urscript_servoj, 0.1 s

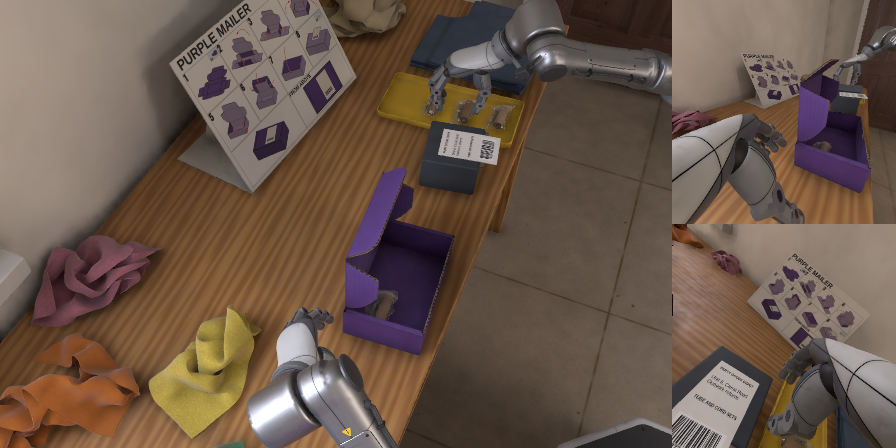R joints 41 63 -26 107 58 -75 31, 696 -380 895, 4 1 -100, 99 16 4, 53, tips 13 16 134, 24 86 136, 7 86 135, -11 86 131. L joints 40 35 -5 92 84 -87 5, 676 205 863, -29 -51 -81, -78 62 -11, 89, tips 10 2 134, 25 -103 135, 6 -104 135, -12 -104 131. Torso joints 585. Base. Camera 427 696 1832, 29 -57 -77, -90 -44 -1
servoj([0.7173, 1.1019, -0.4481, 1.8629, 1.0060, -1.3035, 0.5374]) # right
rq_move(124) # right
set_thumb([0.013, 0.016, 0.134]) # right
set_index([0.024, 0.086, 0.136]) # right
set_middle([0.007, 0.086, 0.135]) # right
set_ring([-0.011, 0.086, 0.131]) # right
servoj([0.7053, 0.6095, -0.0814, 1.6037, 1.4601, -1.5183, 0.0844]) # left
rq_move(36) # left
set_thumb([0.010, 0.002, 0.134]) # left
set_index([0.025, -0.103, 0.135]) # left
set_middle([0.006, -0.104, 0.135]) # left
set_ring([-0.012, -0.104, 0.131]) # left
set_torso([0.585])
set_base([0.000, 0.000, 0.0000])

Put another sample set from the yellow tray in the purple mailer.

servoj([0.7619, 1.1077, -0.4497, 1.6769, 1.0856, -1.2609, 0.3662]) # right
rq_move(123) # right
set_thumb([0.010, 0.001, 0.134]) # left
set_middle([0.006, -0.103, 0.135]) # left
